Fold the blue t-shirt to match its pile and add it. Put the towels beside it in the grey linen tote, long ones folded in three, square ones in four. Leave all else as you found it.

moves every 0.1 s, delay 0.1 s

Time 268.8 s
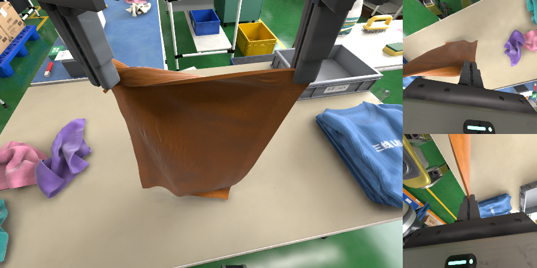C553 R526529289514599500500500600002e586467265 L472532289500600500408500538004e402494282 E500553

R500513514 L500519513e498508503
R500513513 L500519513e498509504
R500512513 L500519513
R500513513 L499518514
R501515516 L500518516
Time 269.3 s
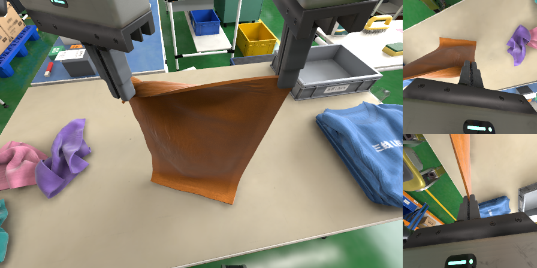C553 R525536296514599500500500600002e584470270 L472542296500600500408500538004e402499285 E500553

R501517519 L500518518
R501518520 L500518519
R500518519e493506511 L499517520
R500518519e493506511 L499517520
R501518519e494508512 L500517520
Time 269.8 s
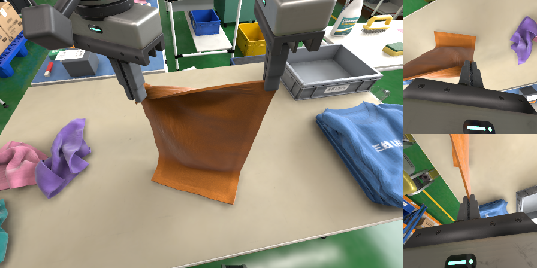C553 R525545306514599500500500600002e581474276 L472551306500600500408500538004e403505288 E500553

R501518520e494509512 L500517520
R501518520 L500517519
R499519521 L499517520
R498520522 L497517521
R497520522 L496517522
